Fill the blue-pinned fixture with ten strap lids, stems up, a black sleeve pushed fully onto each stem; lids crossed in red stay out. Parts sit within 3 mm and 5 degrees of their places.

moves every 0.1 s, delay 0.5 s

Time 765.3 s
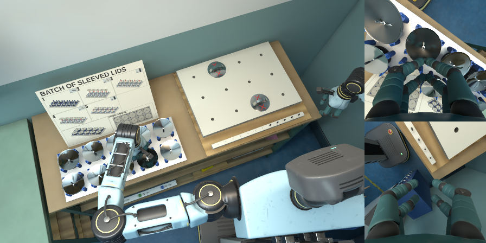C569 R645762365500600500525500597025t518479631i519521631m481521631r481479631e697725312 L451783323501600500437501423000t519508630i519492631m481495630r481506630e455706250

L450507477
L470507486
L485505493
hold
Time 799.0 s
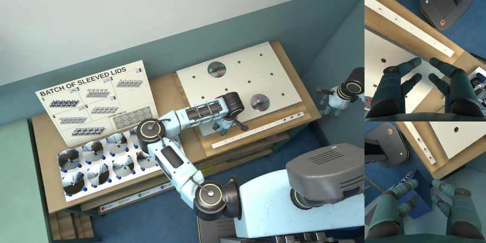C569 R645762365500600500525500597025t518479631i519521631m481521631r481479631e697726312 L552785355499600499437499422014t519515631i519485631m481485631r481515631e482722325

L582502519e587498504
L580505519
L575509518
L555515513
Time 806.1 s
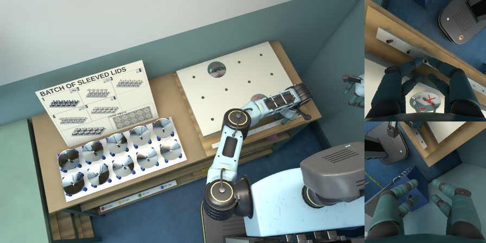C569 R662747369500600500525500597025t518479631i519521631m481521632r481479631e707718313 L613798370500600500437500423007t519512631i519489631m481488631r481512631e546729333

Lt500495498i500509496m500506497r500494497
Lt500489496i500516493m500512493r500488493
Lt500486494i500521490m500517490r500482490
Lr500483491
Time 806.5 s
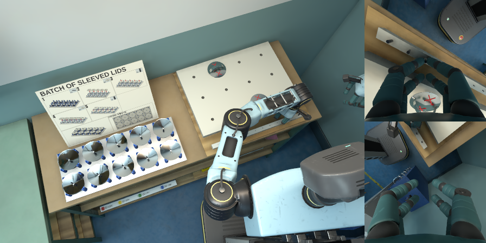C569 R662747369500600500525500597025t518479631i519521631m481521632r481479631e707718313 L613798370500600500437500423003t519510631i519491632m481492631r481508631e546729333

Lr500484491
hold
hold
L499496498
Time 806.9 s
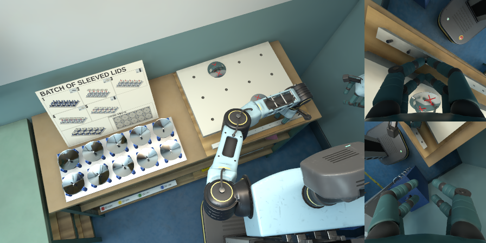C569 R662747369500600500525500597025t518479631i519521631m481521631r481479631e707718313 L613798370500600500437500423000t519509631i519493631m481494630r481506630e546729333

L499491498
L499483499
L496475498
L485468495
L469464491
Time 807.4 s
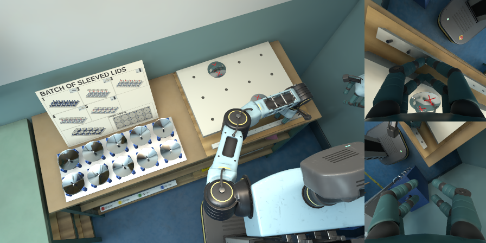C569 R662747369500600500525500597025t518479631i519521631m481521632r481479631e707718313 L613798370500600500437500423000t519509631i519493631m481495630r481505630e546729333

L449472487e440489510
L433483483
L423492480
L418497478
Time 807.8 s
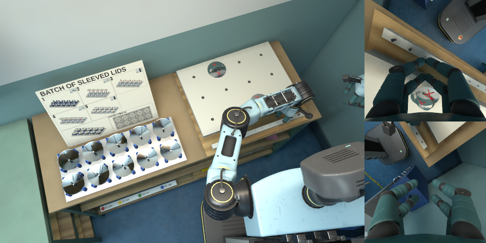C569 R662747369500600500525500597025t518479631i519521631m481521631r481479631e707718313 L612791370500600500437500423000t519509631i519493631m481495630r481505630e543727334

L417498477
L417499477e424496474
L417499477e428493468
L417499478
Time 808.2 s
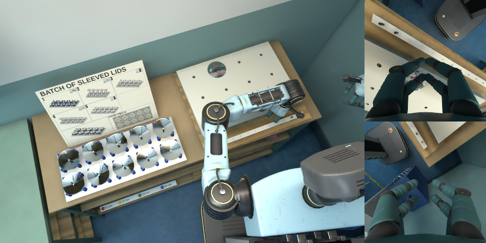C569 R662747369500600500525500597025t518479631i519521631m481521632r481479631e707718313 L594784365501600501437502423000t519509631i519493631m481495630r481505630e522725337

L417499478
L417499478
L418499477
L418499477
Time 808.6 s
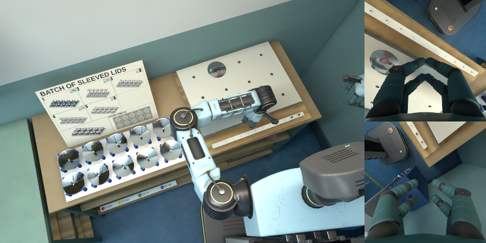C569 R662747369500600500525500597025t518479631i519521631m481521632r481479631e707718312 L568783359501600501437502423000t519509631i519493631m481495630r481505630e497724329

L418499477
L418499477
L418499476
L419499474
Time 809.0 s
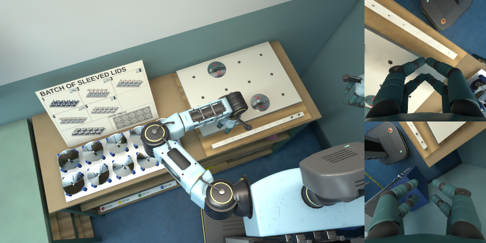C569 R662747369500600500525500597025t518479631i519521631m481521631r481479631e707718312 L542783352501600501437501423000t519509631i519493631m481495630r481505630e476721313

L420499471
L424500470
L438504473
L454508480
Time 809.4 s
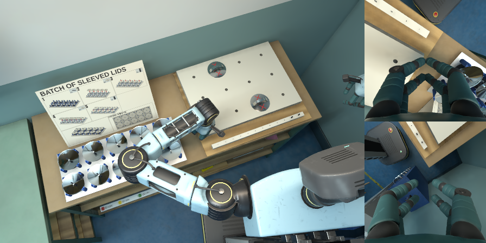C569 R662747369500600500525500597025t518479631i519521631m481521632r481479631e707718313 L516783345501600501437501423000t519509631i519493631m481495630r481505630e463717291

L473508487
hold
hold
hold
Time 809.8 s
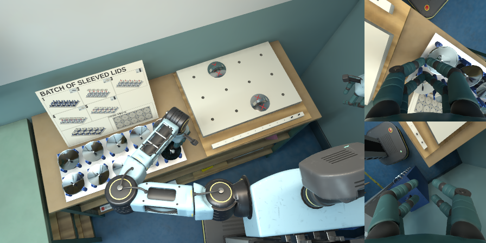C569 R662747369500600500525500597025t518479631i519521631m481521631r481479631e707718313 L492783337501600500437501423000t519509631i519493631m481495630r481505630e459711269

hold
hold
hold
hold
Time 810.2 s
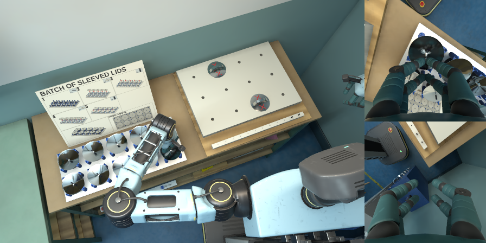C569 R662747369500600500525500597025t518479631i519521631m481521632r481479631e706718313 L486785334501600500437500423000t519509631i519493631m481495630r481505630e460709264

L501500500
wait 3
L500503499
L499507499
L499509499
L500510499
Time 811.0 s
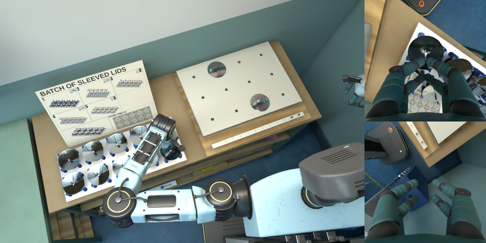C569 R662747369500600500525500597025t518479631i519521631m481521631r481479631e707718313 L486785334500600500437500423000t519509631i519493631m481495630r481505630e460709265

hold
hold
hold
hold
L500503499t500486493i500524486m500519489r500480489
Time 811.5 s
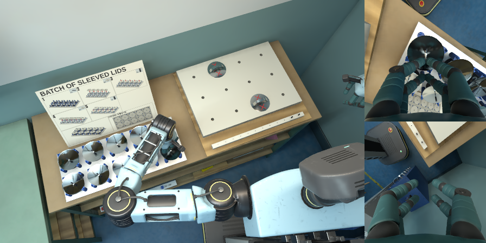C569 R662747369500600500525500597025t518479631i519521631m481521632r481479631e707718313 L486787334500600500437500422000t519509631i519493631m481495630r481505630e459710265

L500505500t500478488i500534476m500529479r500470479
L500507500t500477486i500536473m500532476r500468476
L500507499
L500508499t500477486
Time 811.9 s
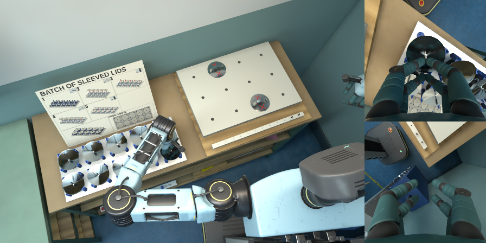C569 R662747369500600500525500597025t518479631i519521631m481521632r481479631e707718313 L486789334500600500437500423000t519509631i519493631m481495630r481505630e459710266

L499508499
L499508500
L499509500
L499509500
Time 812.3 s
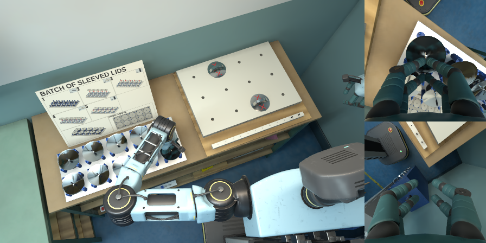C569 R662747369500600500525500597025t518479631i519521631m481521632r481479631e707718313 L486790334500600500437500423000t519508630i519494631m481495630r481505630e459710266

hold
L499507499
hold
hold
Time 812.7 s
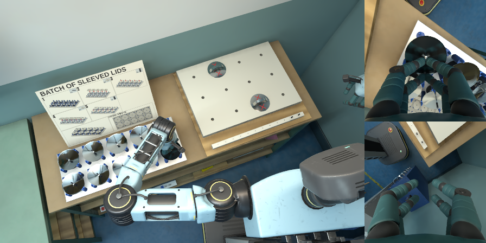C569 R662747369500600500525500597025t518479631i519521631m481521632r481479631e706718313 L486791334501600500437500423000t519508630i519494631m481495629r481505630e459710267

L499504499t500488494i500519489m500518490r500482490
L499502499t500501500i500501500m500499500r500499500
L500499499t500502500i500498500m500498500r500502500
L500495499t500504500i500496500m500496500r500504500
L500487498t500510501i500487500m500489500r500512500
L501478499t500515501i500483500m500486501r500515501
